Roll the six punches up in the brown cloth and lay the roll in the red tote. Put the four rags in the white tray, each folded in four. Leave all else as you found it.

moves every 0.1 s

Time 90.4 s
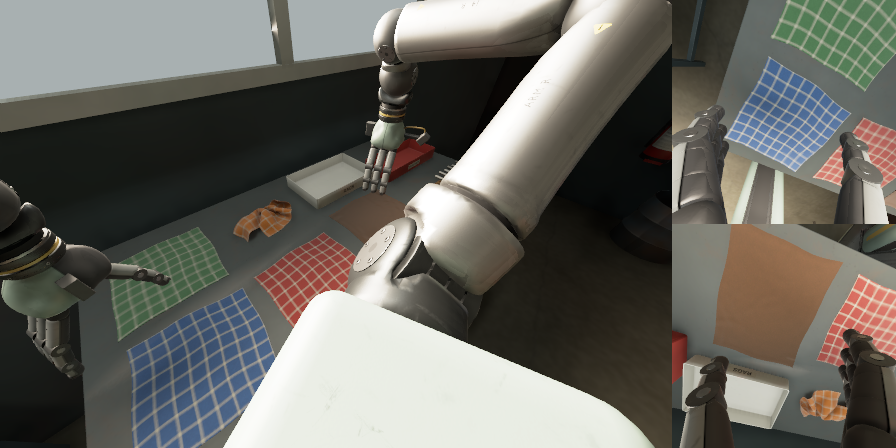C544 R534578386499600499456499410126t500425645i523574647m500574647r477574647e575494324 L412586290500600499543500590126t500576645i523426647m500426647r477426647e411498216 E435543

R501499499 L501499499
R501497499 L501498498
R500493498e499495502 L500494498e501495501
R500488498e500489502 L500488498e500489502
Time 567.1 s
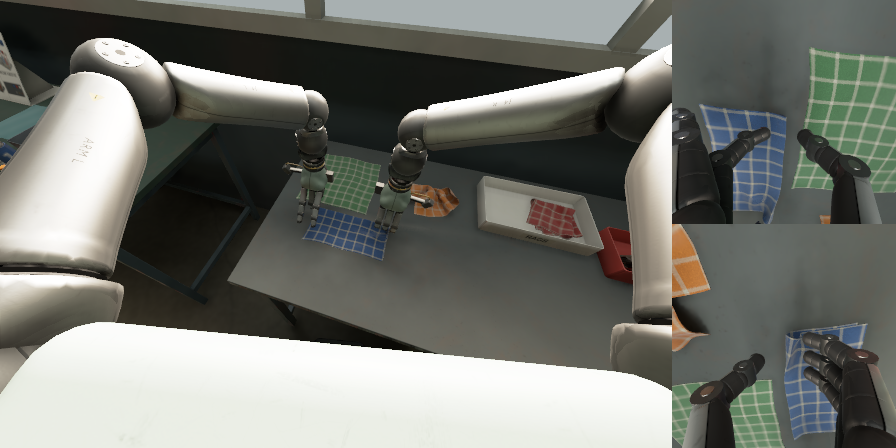C557 R541635349500600500463500407044t500468645i523530647m500530647r477530646e591524308 L487635368500600500532500595030t500525645i523401632m500477646r477397629e433530327 E505556

R490490497500516500500 L486487499
R490495496500516500500 L486493499
R490496496500517500500e492501503 L486493499
R491496496500517500500 L487493498
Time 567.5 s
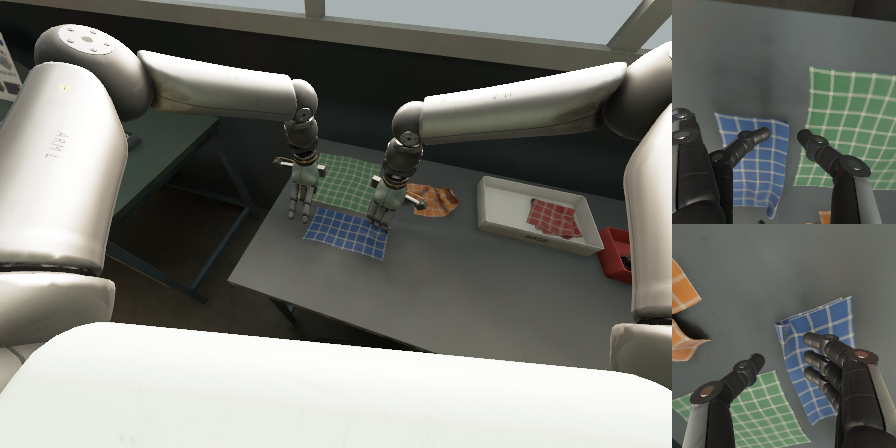C557 R537632348500600500441500419044t500468645i523530647m500530647r477530646e590523308 L481631368500600500532500595030t500525645i523401632m500477646r477397629e428527326 E505556

R491495496500517500500 L487492497
R491495496500517500500 L487493497
R491496496500517500500 L487493498
R491496496500517500500 L488493499
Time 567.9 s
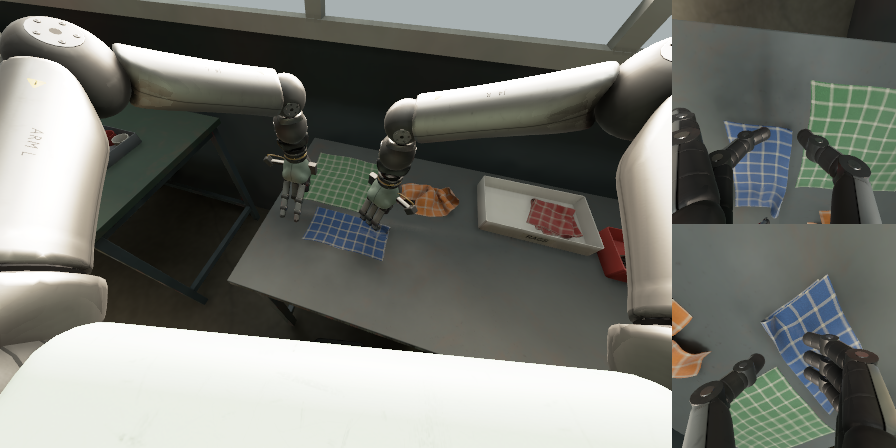C557 R533630347500600500422500437044t500468645i523530647m500530647r477530646e588524309 L475628367500600500532500595030t500525645i523401632m500477646r477397629e423525325 E505556

R492496496500517500500 L488493499
R491495496500517501500 L488493498e494495497
R492495496500516500500 L488493498e492494496
R492496496500516500500 L488492498e492495496
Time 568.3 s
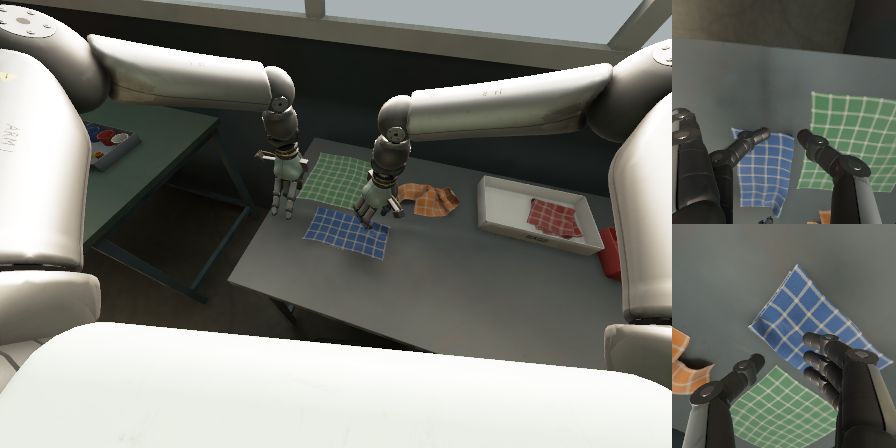C557 R530628346500600500409500458044t500468645i523530647m500530647r477530646e587525310 L470625367500600500532500595030t500525645i523401632m500477646r477397629e418522323 E505556

R491496496500517500500 L487493498
R491496496500517500500 L487493498
R491495497500517501500 L487493498
R492496496500517500500 L487493498
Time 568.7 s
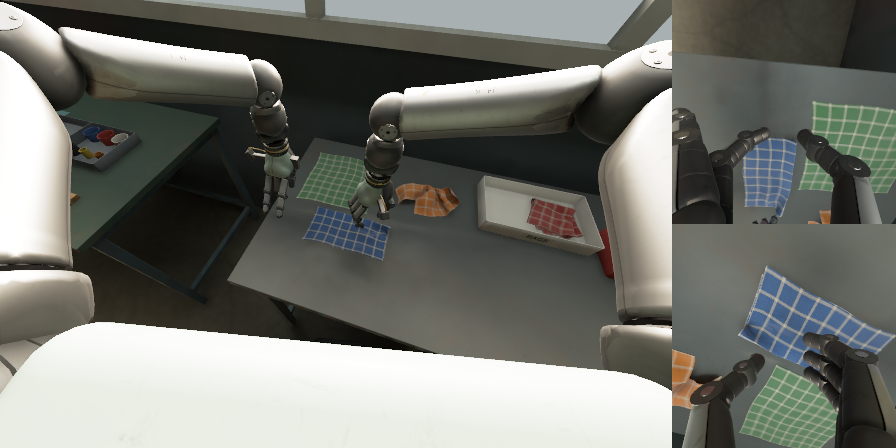C557 R526627345500600500401500483044t500468645i523530647m500530647r477530646e586527311 L465623367500600500532500595030t500525645i523401632m500477646r477397629e414520321 E505556

R492495496500517500500e494500502 L488493498
R491495496500517500500e493499502 L488492498
R490495496500517500500e490496502 L487492498
R490496496500516500500e490493501 L487493498
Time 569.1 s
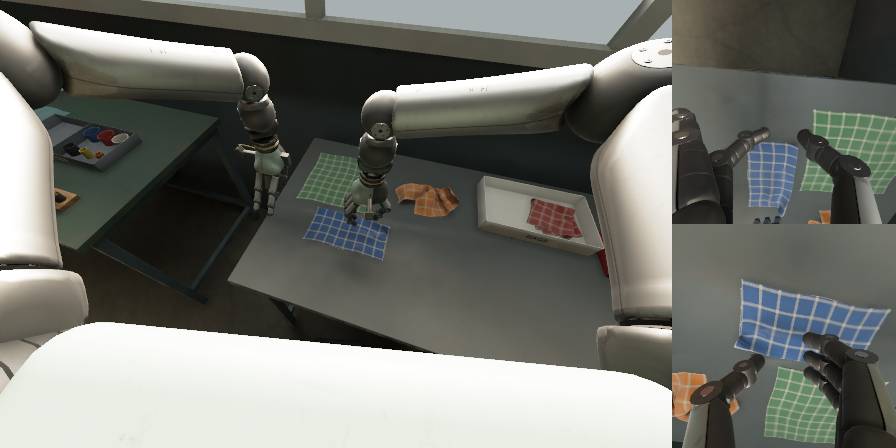C557 R522625343500600500400500509044t500468645i523530647m500530647r477530646e583526311 L459620367500600500532500595030t500525645i523401632m500477646r477397629e410519319 E505556

R491495496500515500500e492494501 L487493498
R494496496500513500500e495499501 L490493498
R496497497500509501500 L493495499
R498499498500505501500
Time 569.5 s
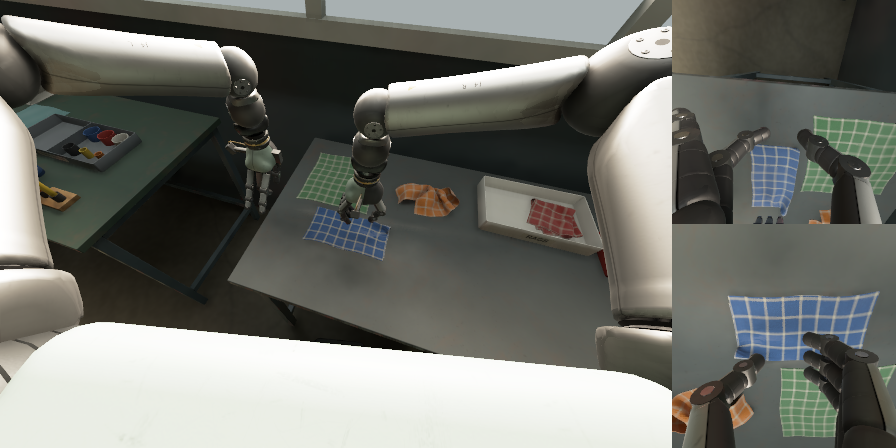C557 R519624342500600500404500527044t500468645i523530647m500530647r477530646e581524312 L454618367500600500532500595030t500525645i523401632m500477646r477397629e407517317 E505556

R500499499 L500498499
hold
hold
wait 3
L502499498
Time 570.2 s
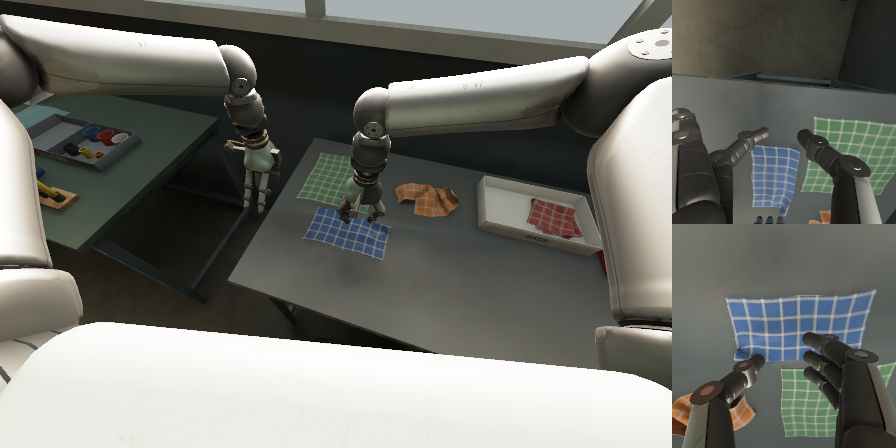C557 R519624342500600500404500529044t500468645i523530647m500530647r477530646e581525312 L454617367500600500532500595030t500525645i523401632m500477646r477397629e406517317 E505556

hold
hold
hold
R497505500
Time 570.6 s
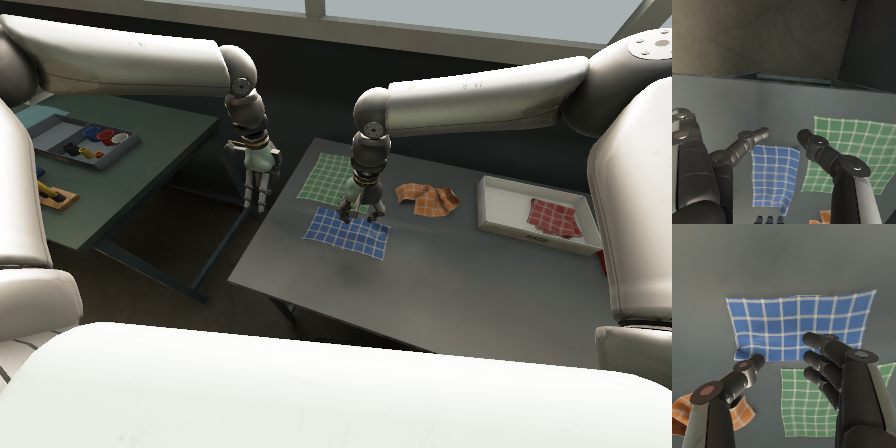C557 R518624343500600500404500529044t500468645i523530647m500530647r477530646e581525312 L454617366500600500532500595030t500525645i523401632m500477646r477397629e406517317 E505556

R494512502500501500500
R492517503500502500500
R491519503500502500500
R491519502500502500500
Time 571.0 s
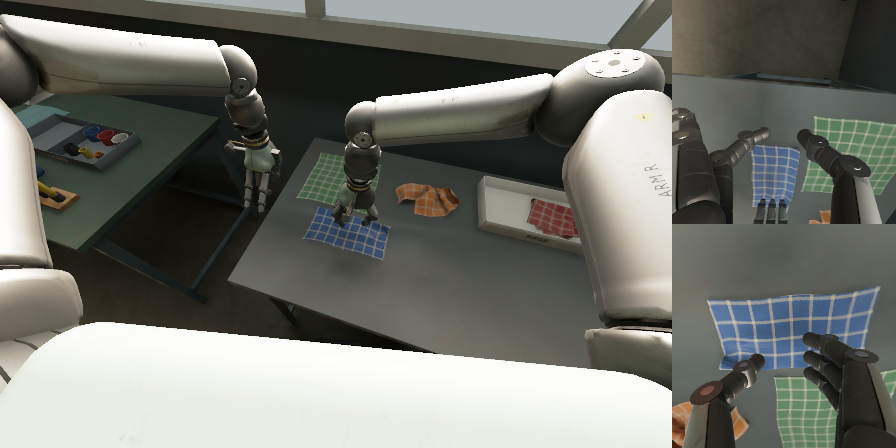C557 R515630344500600500405500531044t500468645i523530647m500530647r477530646e576529314 L454617366500600500532500595030t500525645i523401632m500477646r477397629e406517317 E505556

R491518502501502500500
R493515502501502500500
R494511501
R498506501
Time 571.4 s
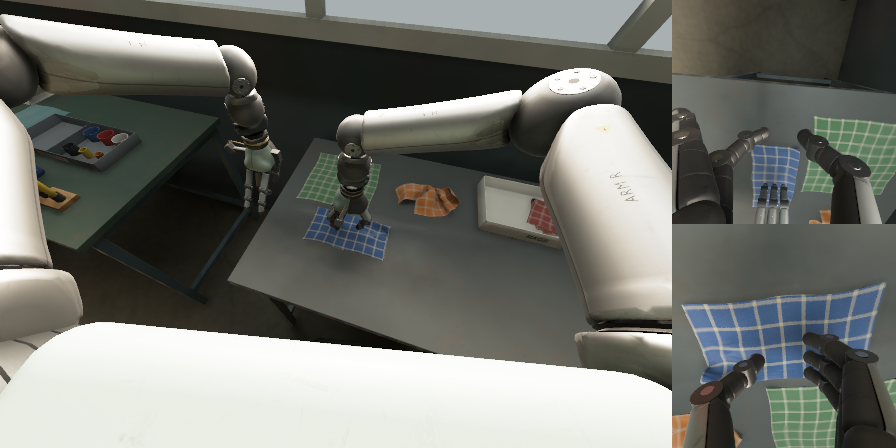C557 R511638345500600500406500533044t500468645i523530647m500530647r477530646e572534315 L455617366500600500532500595030t500525645i523401632m500477646r477397629e406517317 E505556

hold
R501499499
hold
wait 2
R501506499
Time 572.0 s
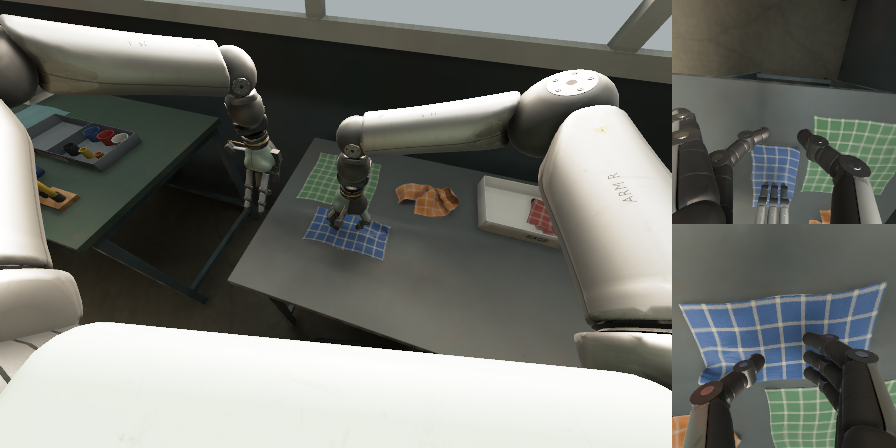C557 R511638346500600500406500533044t500468645i523530647m500530647r477530646e572535315 L454617366500600500532500595030t500525645i523401632m500477646r477397629e406517317 E505556

R501513499
R501515499e495507501
R501513498
R500507498
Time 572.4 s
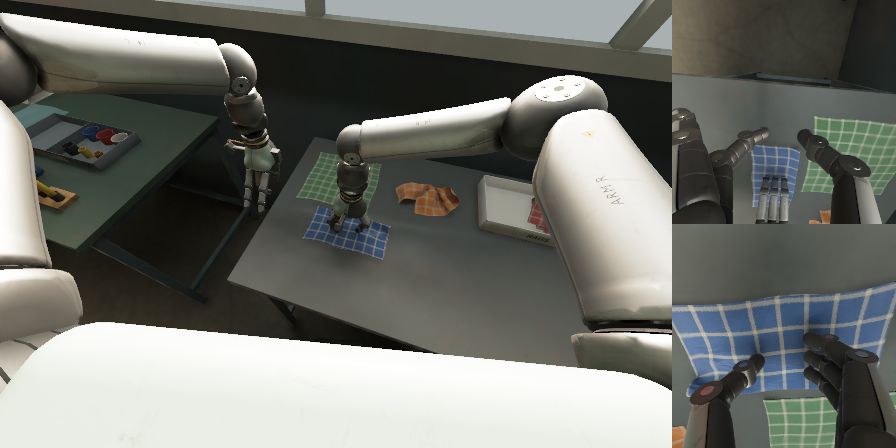C557 R512642346500600500406500533044t500468645i523530647m500530647r477530646e570537316 L454617366500600500532500595030t500525645i523401632m500477646r477397629e406517316 E505556

hold
R501499499
hold
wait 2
R501500499
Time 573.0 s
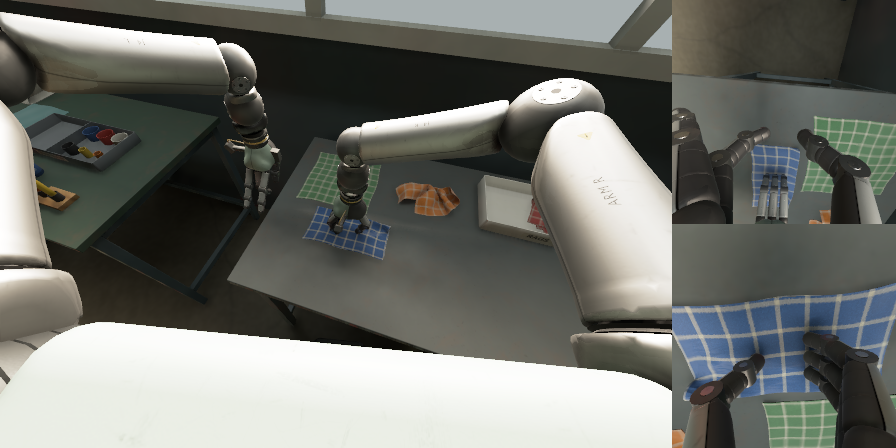C557 R511643346500600500406500533044t500468645i523530647m500530647r477530646e571537316 L454617366500600500532500595030t500525645i523401632m500477646r477397629e406517316 E505556

R501503499
R501504499
R500504499
R501504499
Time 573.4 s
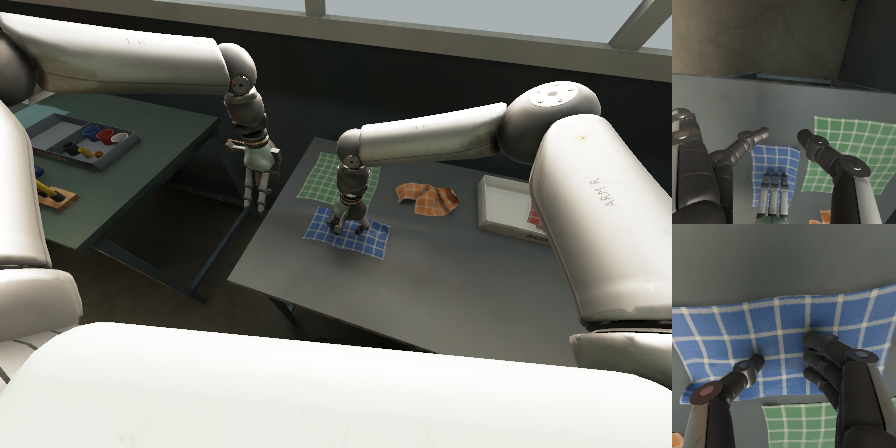C557 R511645346500600500406500533044t500468645i523529646m500530646r477530646e570538316 L454616367500600500532500595030t500525645i523401632m500477646r477397629e406517317 E505556

R501503499
R501502499
Rt500500501
Ri500501501
Rr500500501
hold
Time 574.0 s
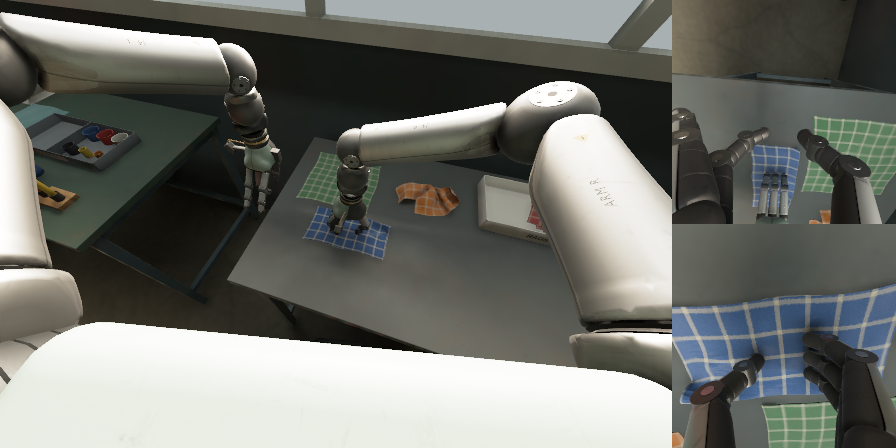C557 R511645346500600500406500533044t500468645i523529647m500530646r477530647e570538316 L455617367500600500532500595030t500525645i523401632m500477646r477397629e407517317 E505556

Rt500501500i500502500
hold
Rt500504500i500497500m500497500r500496500
Rt500505500i500495500m500495500r500494500
Rt500505500
R501502498t500505500i500495500m500495500r500494500
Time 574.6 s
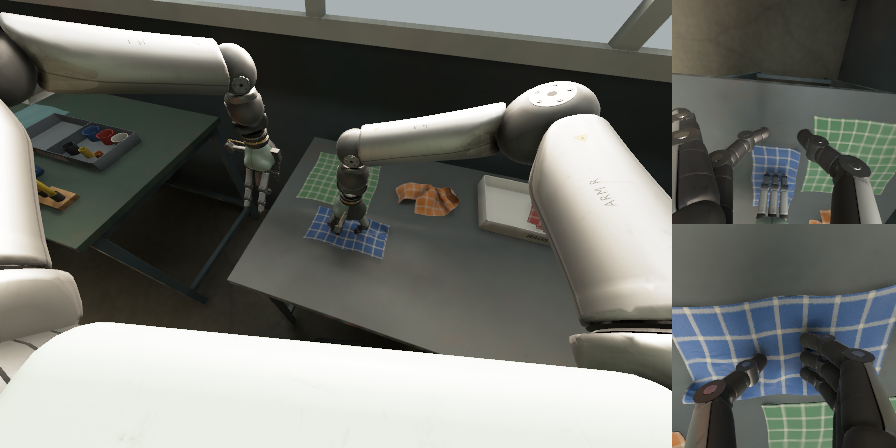C557 R511645346500600500406500533036t500471645i523526646m500526646r477525647e570538316 L455617367500600500532500595030t500525645i523401632m500477646r477397629e407517317 E505556

Rt500505500i500495500m500496500r500495500
Rt500505500m500496500r500495500
Rt500505500i500496500m500496500r500495500
Rt500505500i500496500m500496500r500495500
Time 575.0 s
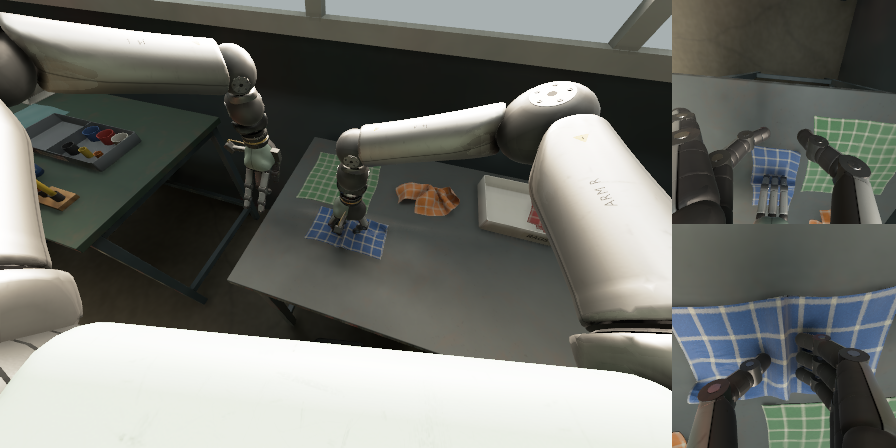C557 R511645346500600500406500533027t500476645i523521646m500521646r477519647e570538316 L455616367500600500532500595030t500525645i523401632m500477646r477397629e406517317 E505556

Rt500505500i500496500m500496500r500495500
Rt500505500i500496500m500496500r500495500
Rt500505500i500496500m500496500r500495500
Rt500504500i500496500m500496500r500495500
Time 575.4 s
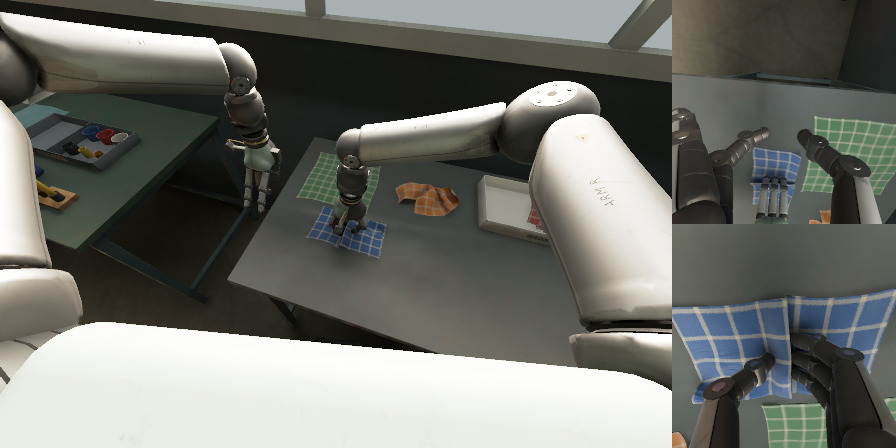C557 R511645346500600500406500533018t500481645i523517646m500517646r477515647e570538316 L454616367500600500532500595030t500525645i523401632m500477646r477397629e406517317 E505556

R501502499t500504500i500496500m500496500r500495500
Rt500504500i500496500m500496500r500495500
Rt500504500i500496500m500496500r500495500
Rt500504500i500496500m500496500r500495500
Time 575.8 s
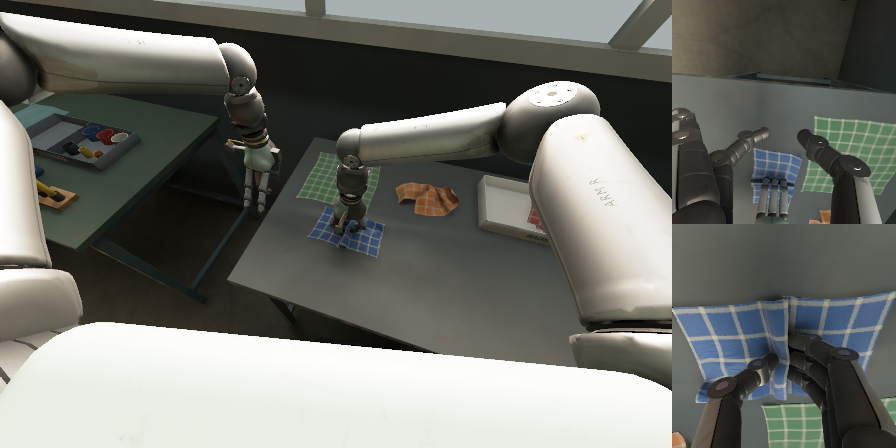C557 R511645346500600500406500533009t500485645i523513646m500512646r477509647e570538316 L455616367500600500532500595030t500525645i523401632m500477646r477397629e406517317 E505556

Rt500504500i500496500m500496500r500495500
Rt500504500i500496500m500496500r500495500
Rt500499500i500496500m500495500r500495500
Ri500495500m500495500r500494500
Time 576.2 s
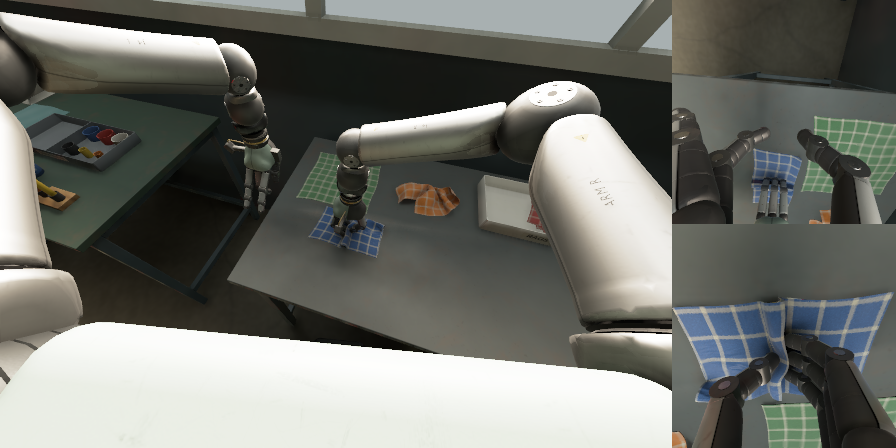C557 R511644346500600500406500533007t500485645i523509647m500510647r477505647e570538316 L455616367500600500532500595030t500525645i523401632m500477646r477397629e406517317 E505556

Ri500495500m500494500
Rt500501500i500495500m500494500
Rt500501500i500495500m500494499
Ri500494500m500498499
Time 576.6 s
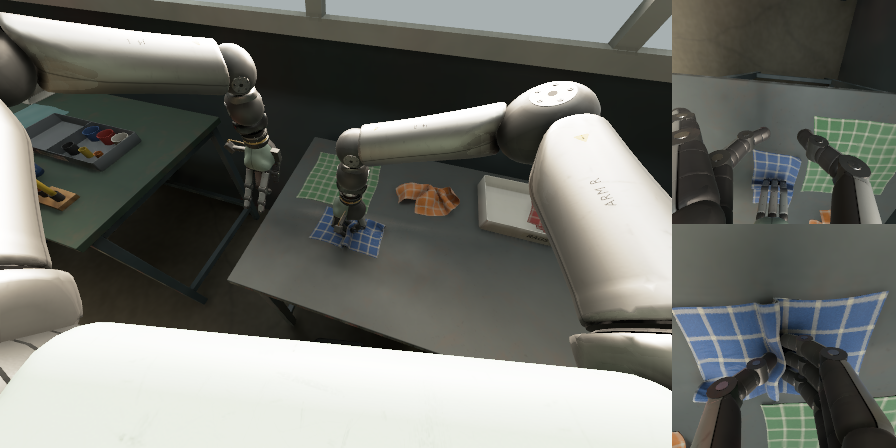C557 R511644346500600500406499533006t500483646i523505647m500507648r477501647e570538316 L455617367500600500532500595030t500525645i523401632m500477646r477397629e407517317 E505556

R503502498t500504499i500498499m500497499r500497499
Rt500508497i500497498m500495498r500496498
Rt500511495i500497497m500493497r500494497
Rt500512495i500497498m500492497
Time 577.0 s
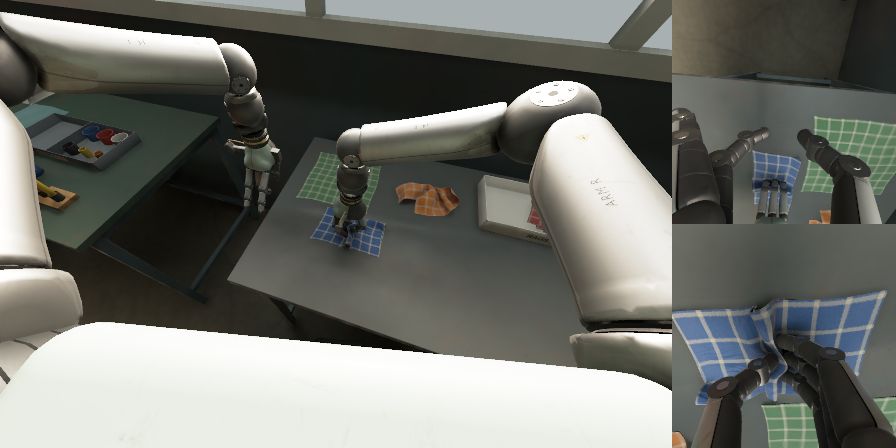C557 R511644346500600500406500533004t500485644i523501645m500507647r477499646e570538316 L455617367500600500532500595030t500525645i523401632m500477646r477397629e407517317 E505556

Rt500510496
R501502499
hold
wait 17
R501493498
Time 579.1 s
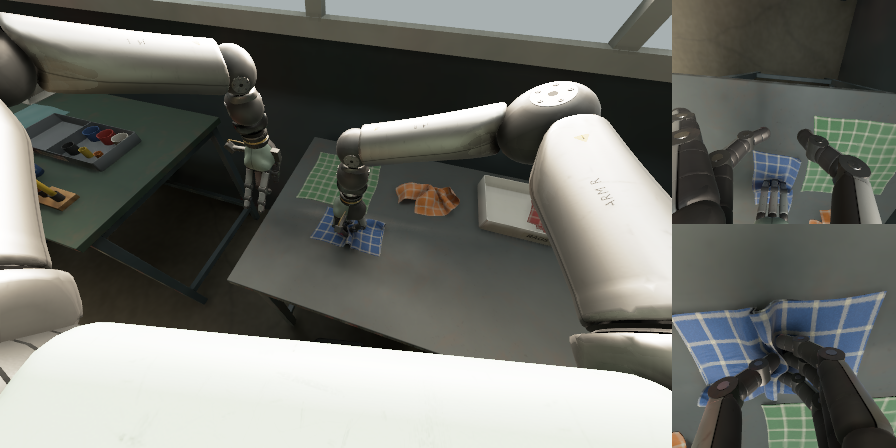C557 R511644346500600500406500533003t500486644i523501645m500507647r477497645e570538316 L455616367500600500532500595030t500525645i523401632m500477646r477397629e406517317 E505556

R501484498
R501477499
R502475499
R502473499
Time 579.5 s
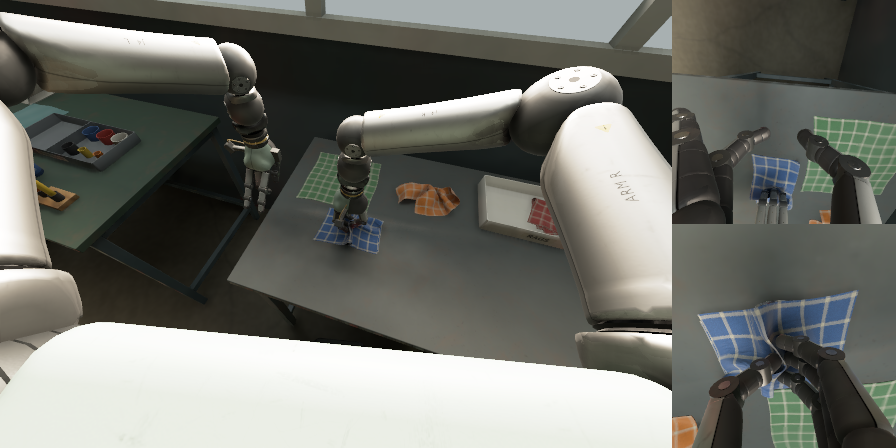C557 R512636346500600500406500533001t500488643i523501645m500507648r477496645e572533315 L454616366500600500532500595030t500525645i523401632m500477646r477397629e406517316 E505556

R502474498e501483498
R502474498e502481497
R503475498
R504475498
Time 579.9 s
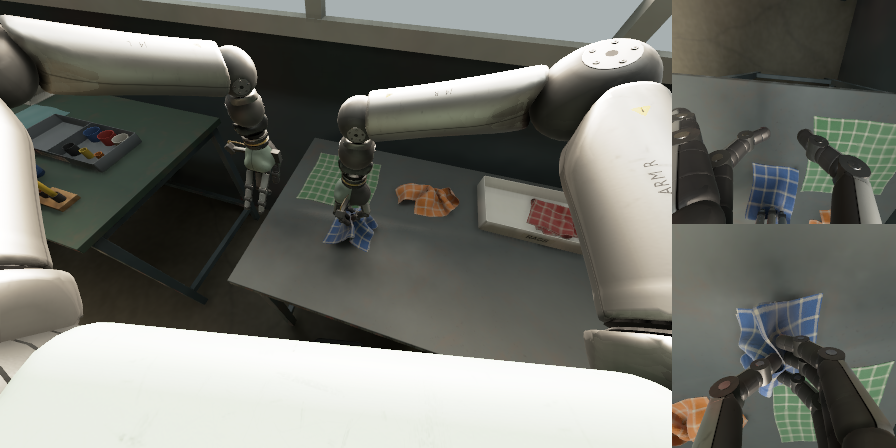C557 R512626345500600500406500533001t500488643i523501645m500507648r477496645e574526314 L454617366500600500532500595030t500525645i523401632m500477646r477397629e406517317 E505556

R505474499
R508476497e504483495
R512477496e506476492
R516479496e509480492
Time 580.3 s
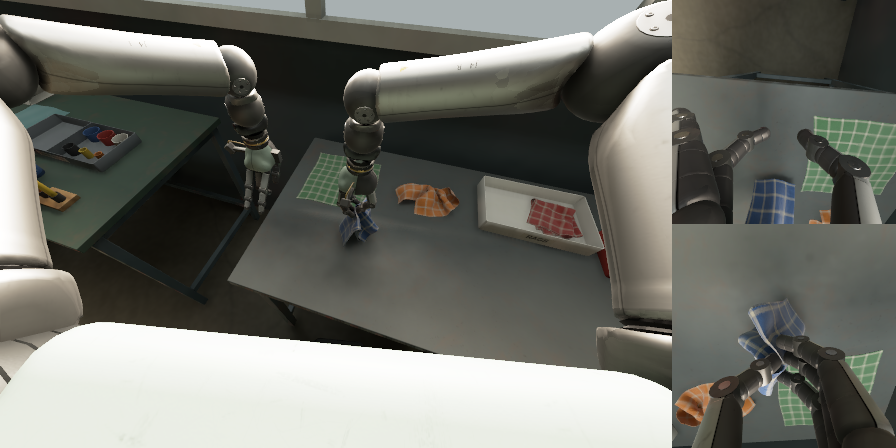C557 R516616345500600500406500533001t500488643i523501645m500507648r477496645e577518311 L455617366500600500532500595030t500525645i523401632m500477646r477397629e406517316 E505556

R517482495e513488493
R517485495e514492494
R515487496e512493494
R509493497
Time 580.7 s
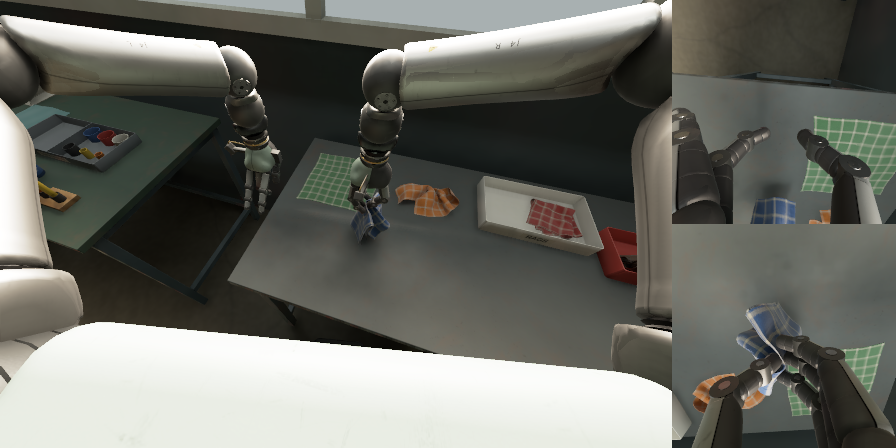C557 R522609343500600500406500533001t500488643i523501645m500507648r477496645e583513307 L454618367500600500532500595030t500525645i523401632m500477646r477397629e406517317 E505556

R503497499 L500499499
R500499499
hold
hold
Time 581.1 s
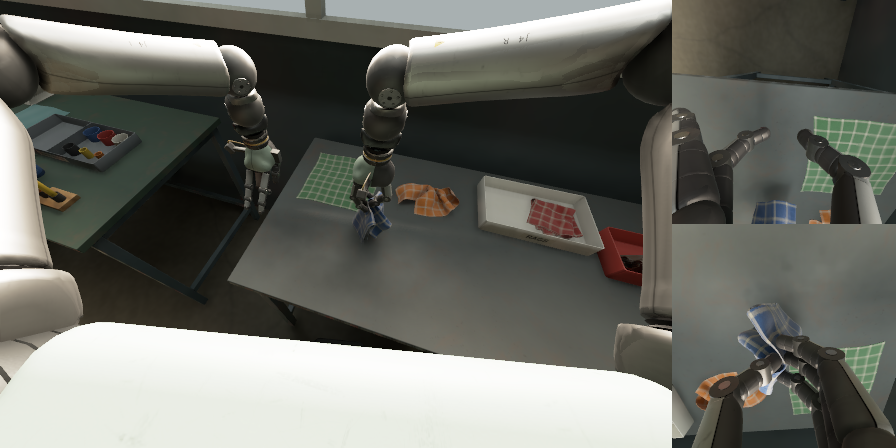C557 R523609343500600500406500533001t500488643i523501645m500507648r477496645e584513307 L454617367500600500532500595030t500525645i523401632m500477646r477397629e406517317 E505556

hold
hold
R501500498
hold
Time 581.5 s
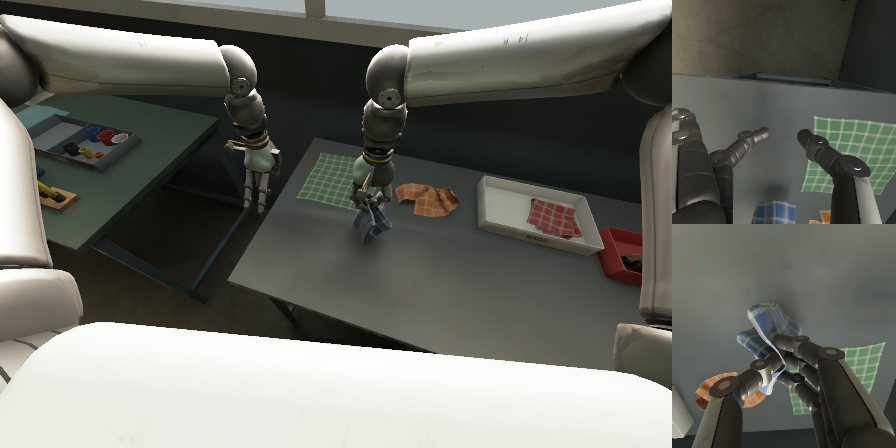C557 R523609343500600500406500533001t500488643i523501645m500507648r477496645e584513307 L454617367500600500532500595030t500525645i523401632m500477646r477397629e406517317 E505556

R501499499
R501499499
hold
hold
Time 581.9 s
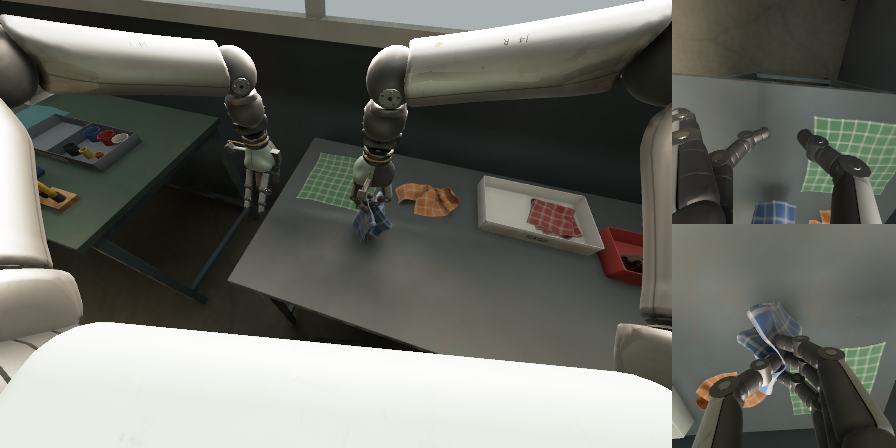C557 R523609343500600500406500533001t500488643i523501645m500507648r477496645e584513307 L454617367500600500532500595030t500525645i523401632m500477646r477397629e406517317 E505556

hold
hold
hold
hold
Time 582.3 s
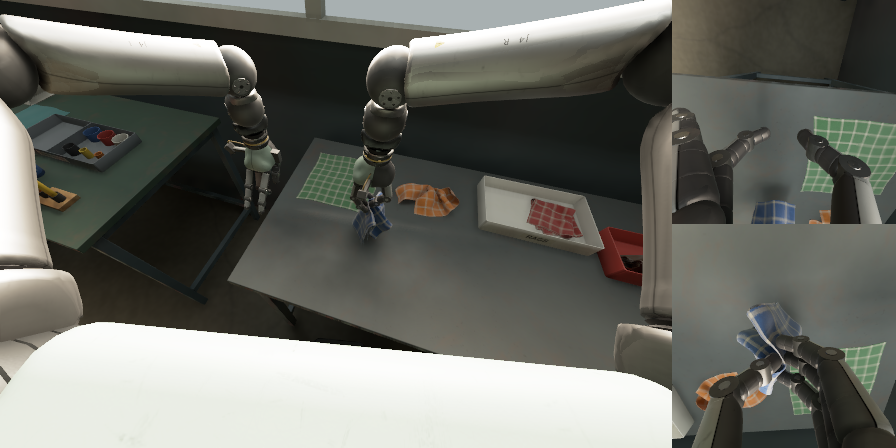C557 R523609343500600500406500533001t500488643i523501645m500507648r477496645e584513307 L454617367500600500532500595030t500525645i523401632m500477646r477397629e406517317 E505556

hold
hold
hold
hold
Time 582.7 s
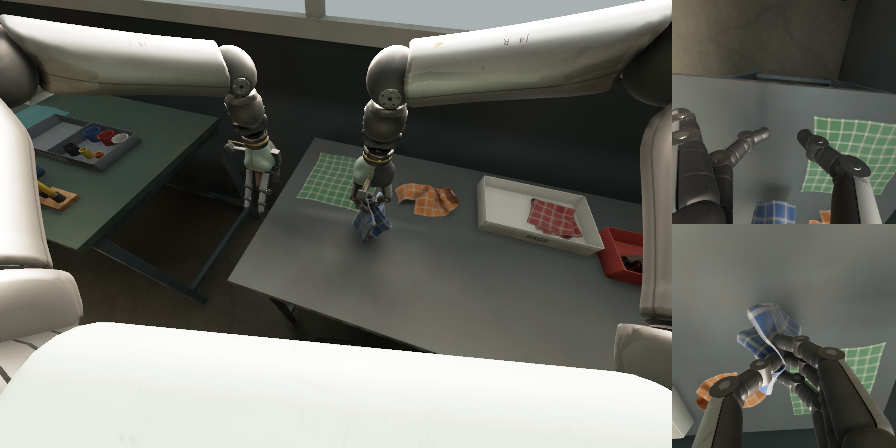C557 R523609343500600500406500533001t500488643i523501645m500507648r477496645e584513307 L454617367500600500532500595030t500525645i523401632m500477646r477397629e406517317 E505556

R510499496500496500500
R521499494500492500500
R530499492500488500500
R534499490500486500500
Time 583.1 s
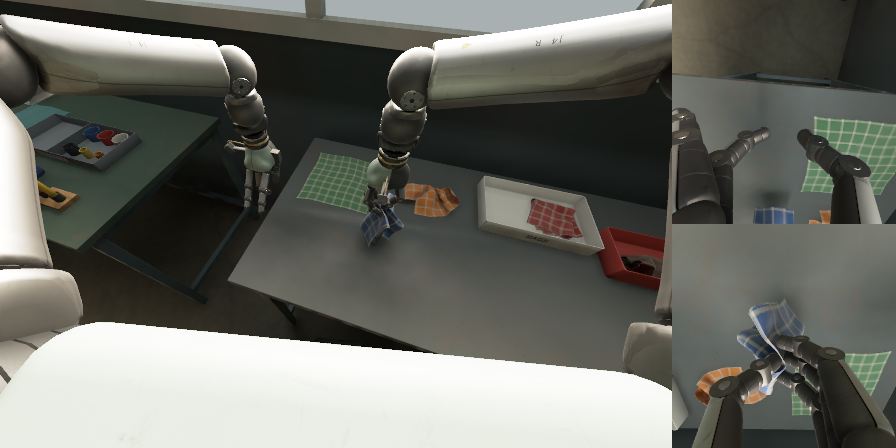C557 R530609341500600500403500523001t500488643i523501645m500507648r477496645e591512304 L454617367500600500532500595030t500525645i523401632m500477646r477397629e407517317 E505556

R535499490500485500500
R536499490500485500500e527495484
R535500490500485500500
R535499490500485499500
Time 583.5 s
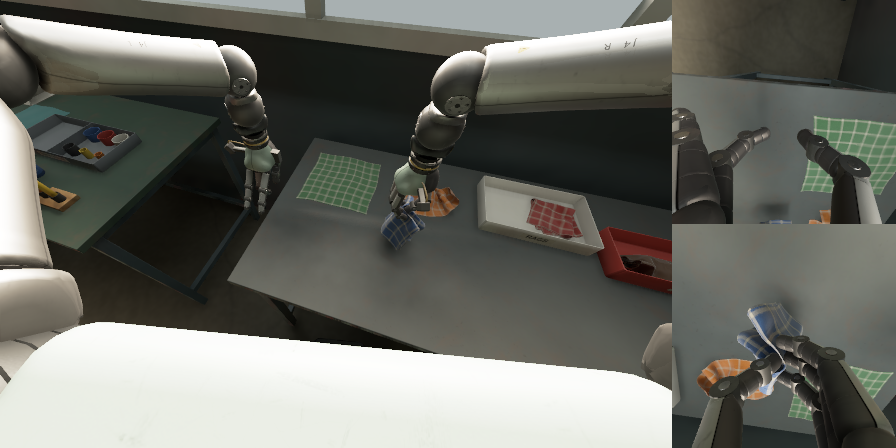C557 R545609337499600500400499500001t500488643i523501645m500507648r477496645e603511297 L454617367500600500532500595030t500525645i523401632m500477646r477397629e406517317 E505556

R535499490500485499500
R534499490500485500500
R535500490499485500500
R535499490500485499500e522499480
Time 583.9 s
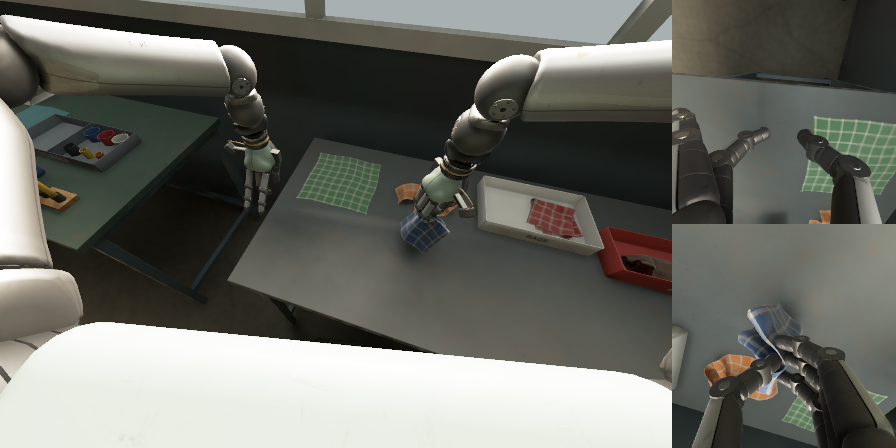C557 R562609332500600500403500475001t500488643i523501645m500507648r477496645e614511288 L454617367500600500532500595030t500525645i523401632m500477646r477397629e406517317 E505556

R534499490500485499500e520499480
R534499490500486499500e520500479
R534500491500486499500
R535500492500486499500
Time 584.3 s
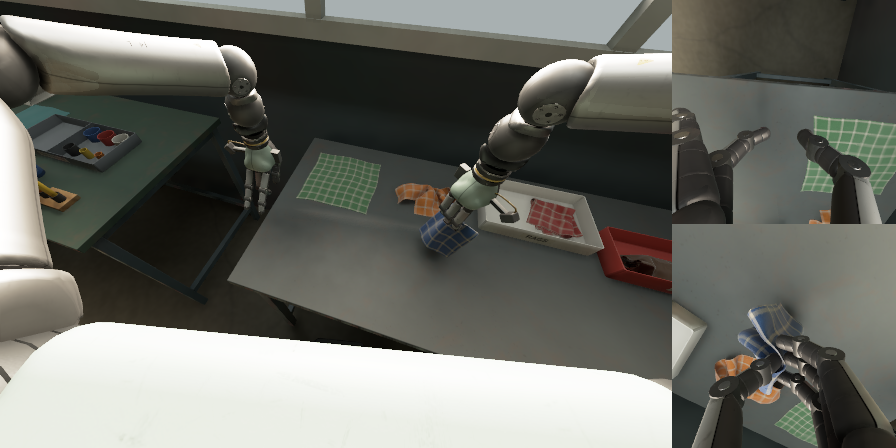C557 R577609328500600500411500454001t500488643i523501645m500507648r477496645e623511278 L454617367500600500532500595030t500525645i523401632m500477646r477397629e406517317 E505556

R535500492501486499500
R535499493501486499500
R534500492501487498500
R534499493502487498500e514505479
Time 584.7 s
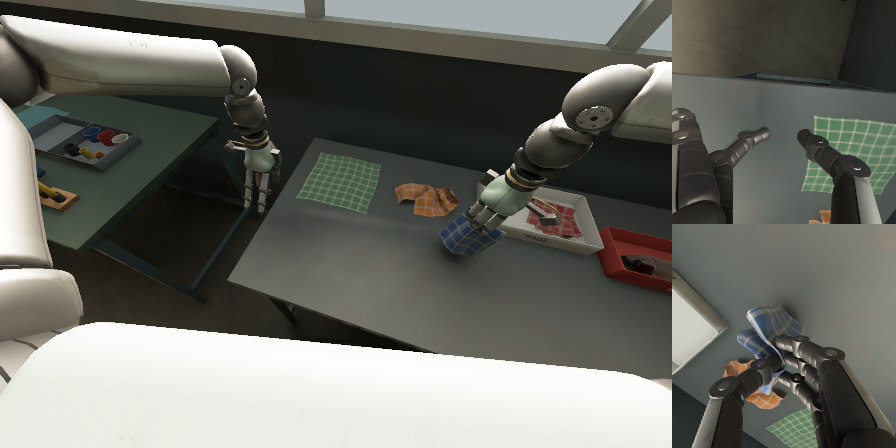C557 R592609325501600502422502437001t500488643i523501645m500507648r477496645e631515268 L454617367500600500532500595030t500525645i523401632m500477646r477397629e406517317 E505556

R535500493502486498500e514506477
R535499493501486499500e513508478
R534500492501486499500e512510479
R535500492501486498500e511509479
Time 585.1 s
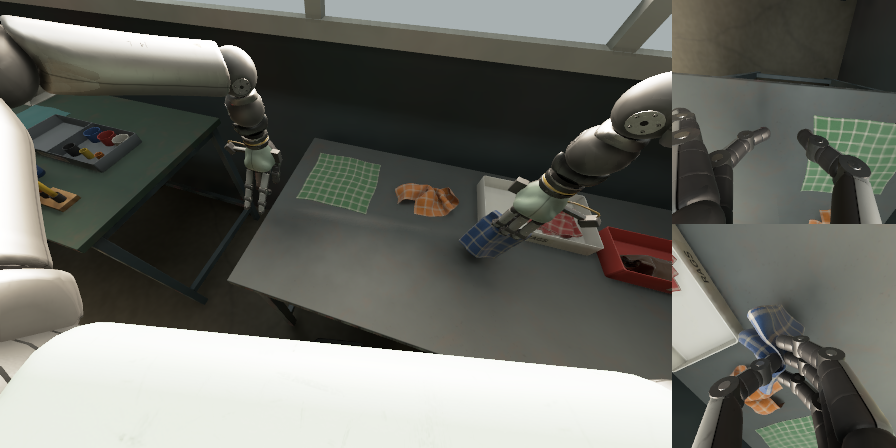C557 R607610323502600504437504422001t500488643i523501645m500507648r477496645e637518257 L454617367500600500532500595030t500525645i523401632m500477646r477397629e406517317 E505556

R535500492501486498500
R534499493501486498500
R534499494502486498500
R533500494502487498500
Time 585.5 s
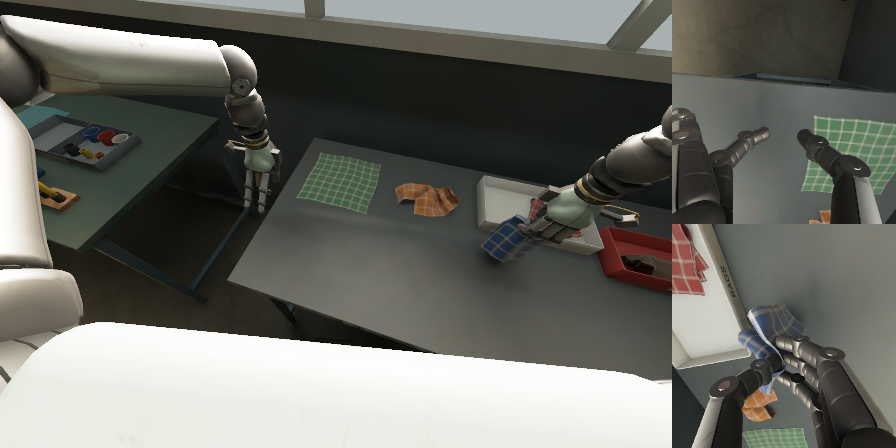C557 R623610320502600507455507411001t500488643i523501645m500507648r477496645e642524247 L454617367500600500532500595030t500525645i523401632m500477646r477397629e406517317 E505556

R529501499502489498500
R523502505502492498500
R516502511503494498500
R511502514504496497500e500506506
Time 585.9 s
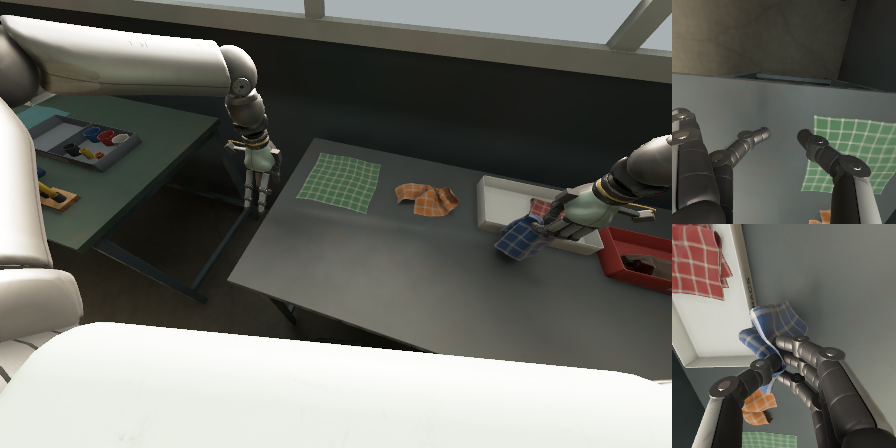C557 R632611323504599511466512407001t500488643i523501645m500507648r477496645e643528244 L454617367500600500532500595030t500525645i523401632m500477646r477397629e406517317 E505556

R508502515504498497500e500507507
R508503515504498498500
R507502516505498498500
R506502517506499498500
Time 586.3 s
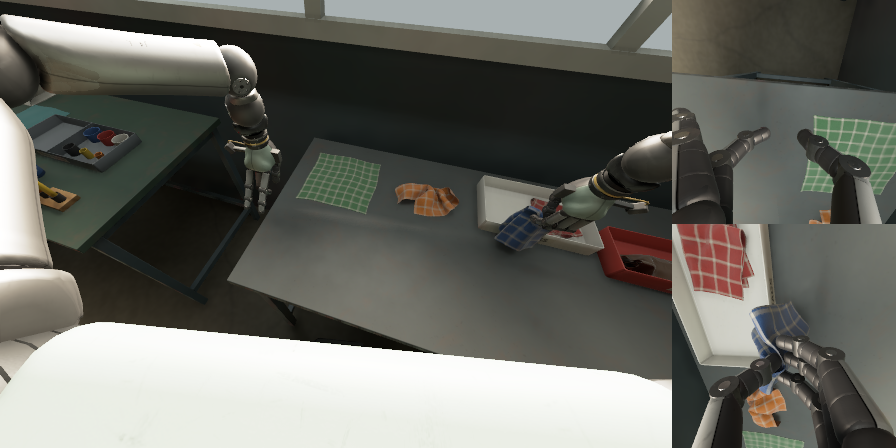C557 R636612331506598518469519407001t500488643i523501645m500507648r477496645e643530246 L454617367500600500532500595030t500525645i523401632m500477646r477397629e406517317 E505556

R505502517506500498500e500505505
R505502517506500498500e500507506
R505504516506500498500e500508505
R505505516506500498500
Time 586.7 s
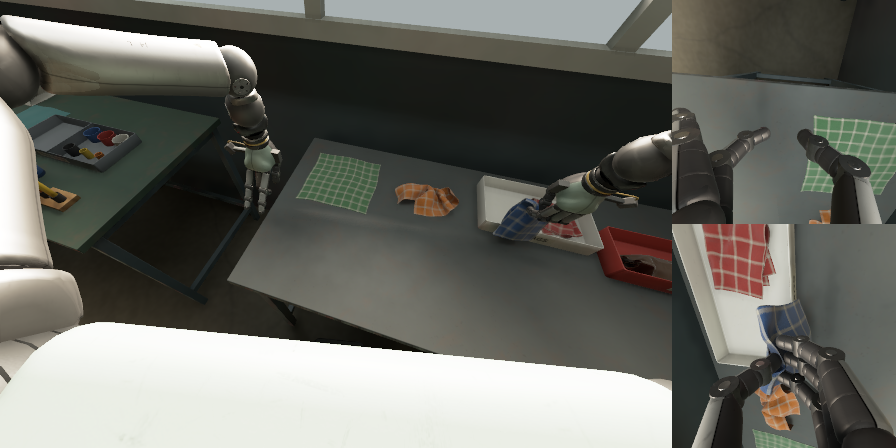C557 R639614339509596526469527409001t500488643i523501645m500507648r477496645e643532248 L454617367500600500532500595030t500525645i523401632m500477646r477397629e406517317 E505556

R505506516506500498500
R504506516506500498500e499506507
R504507515505500498500e499508508
R504508515505500498500e499504506
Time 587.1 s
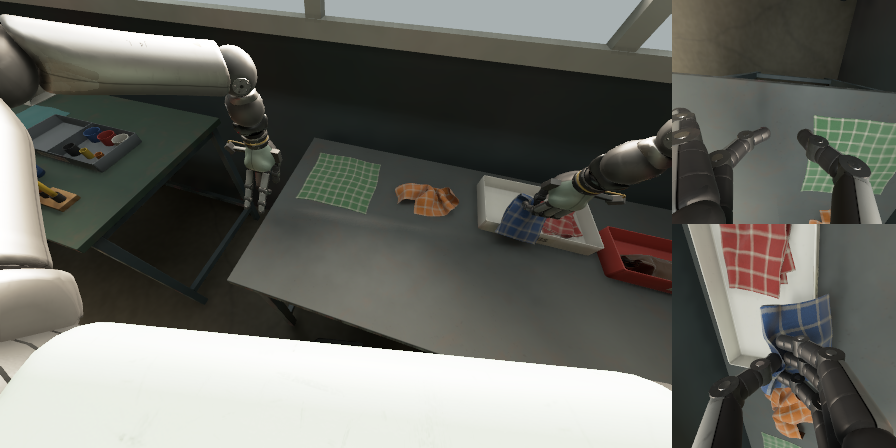C557 R641618346511594533470535411001t500488643i523501645m500507648r477496645e643535250 L454617367500600500532500595030t500525645i523401632m500477646r477397629e406517317 E505556

R504509515505500499500
R504509515505500499500
R504510515505500498500
R504510514504500498500
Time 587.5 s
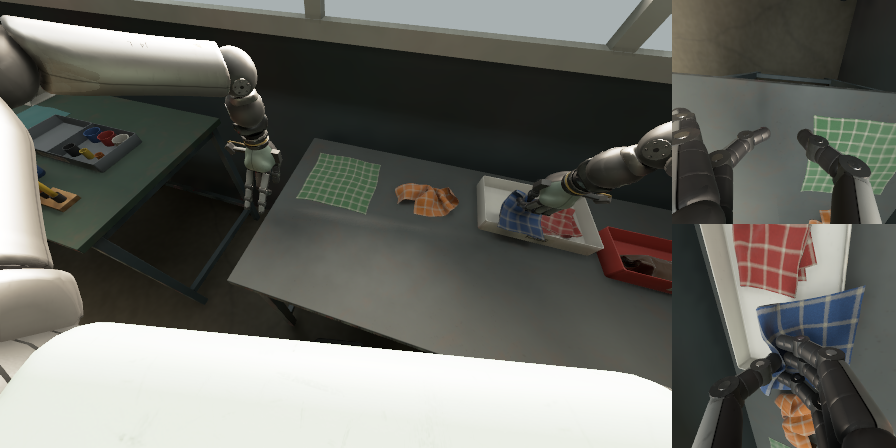C557 R643622352513592538471540413001t500488643i523501645m500507648r477496645e642536253 L454617367500600500532500595030t500525645i523401632m500477646r477397629e406517317 E505556

R504510514504500499500
R503510514504500499500
R504511514504500499500
R504511514504500499500e497509510
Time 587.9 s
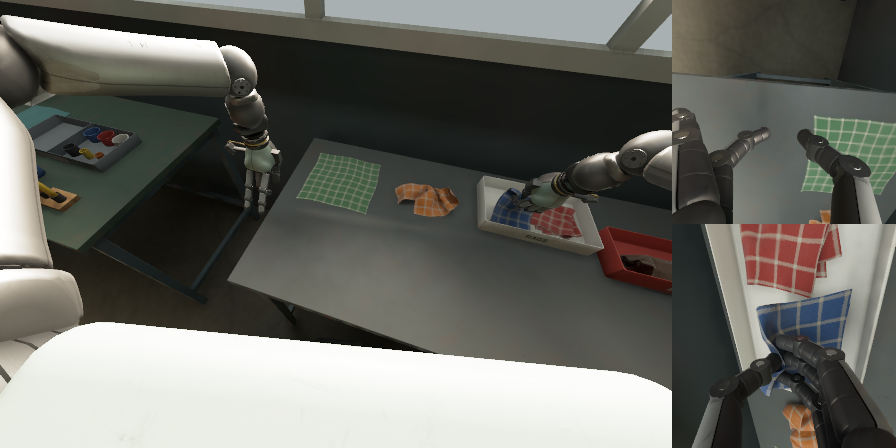C557 R645628359514589543471545415001t500488643i523501645m500507648r477496645e641538257 L454617367500600500532500595030t500525645i523401632m500477646r477397629e406517317 E505556

R504511513503500499500e496509512
R504512513502500499500
R503511514502500499500
R503511513502500499500
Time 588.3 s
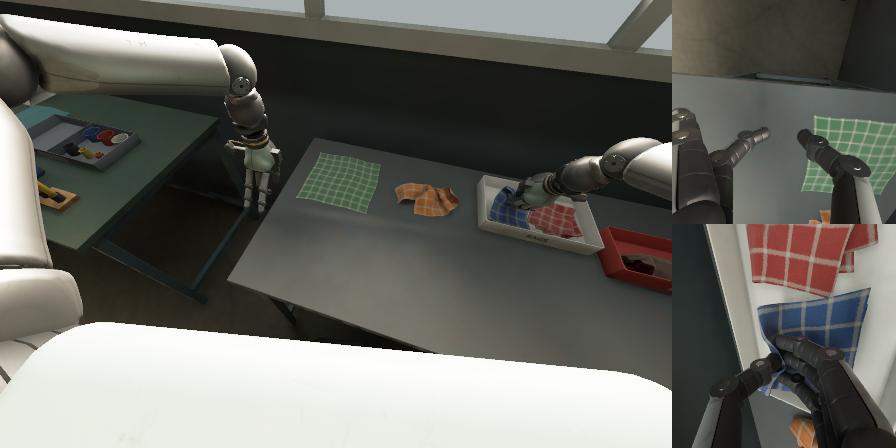C557 R648633366515587546472548417001t500488643i523501645m500507648r477496645e639540262 L454617367500600500532500595030t500525645i523401632m500477646r477397629e406517317 E505556

R503510513502500499500
R504510513
R504511514
R504510514
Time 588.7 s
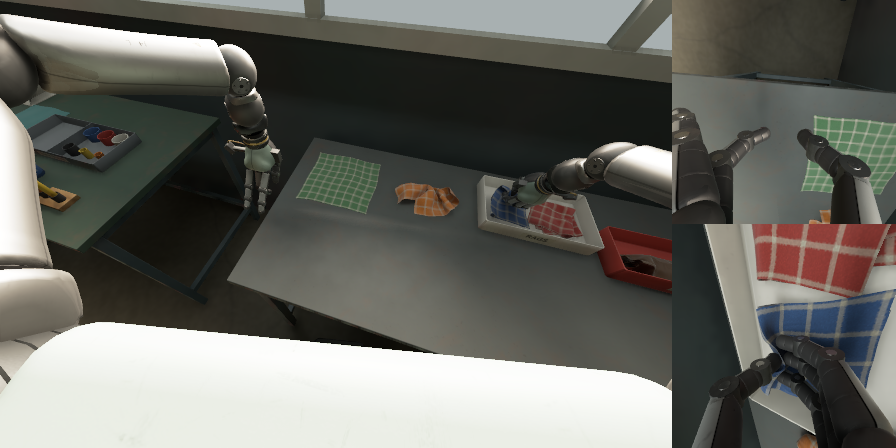C557 R650639372516587547472549418001t500488643i523501645m500507648r477496645e636543269 L454617367500600500532500595030t500525645i523401632m500477646r477397629e406517317 E505556

R503509513
R503507511
R501503506
R500500501
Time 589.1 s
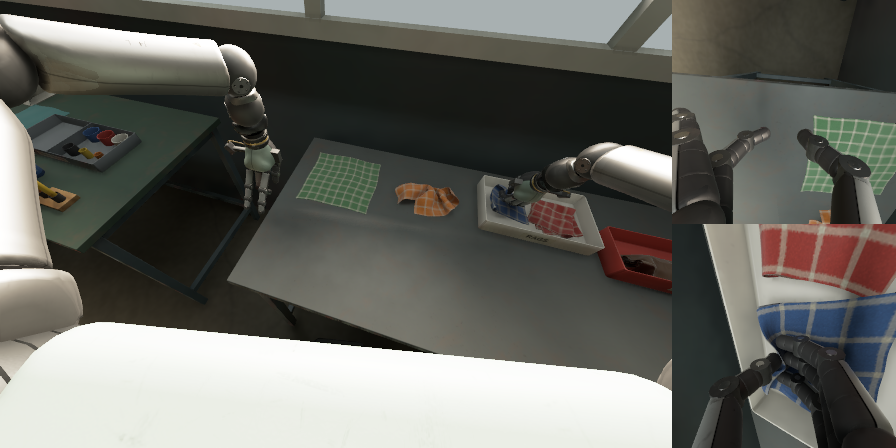C557 R651642376516587547472549418001t500488643i523501645m500507648r477496645e634545274 L454617367500600500532500595030t500525645i523401632m500477646r477397629e406517317 E505556

hold
hold
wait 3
R498498500
R497498500
